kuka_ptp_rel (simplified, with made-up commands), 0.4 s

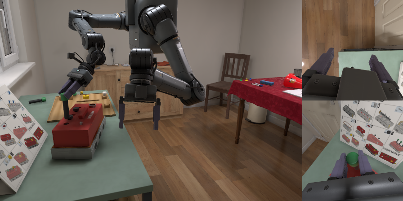R joints 92 -16 -108 91 -51 -49 -25, 440 262 252, 67 45 -60, 56 -83 0, 30. L joints -25 18 41 134 46 -107 9, 220 596 228, 16 41 -90, 98 -19 9, 94. Torso joints 577. Base. Camera 380 1214 511, -29 -91 -31, -95 30 1

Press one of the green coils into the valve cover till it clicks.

R: PTP_REL {A1 -1.13, A2 -0.05, A3 -0.27, A4 -0.55, A5 0.86, A6 -0.68, A7 -1.19}
R: GRIP(0.0)
L: PTP_REL {A1 0.03, A2 0.05, A3 0.07, A4 -0.01, A5 -0.01, A6 -0.07, A7 -0.04}
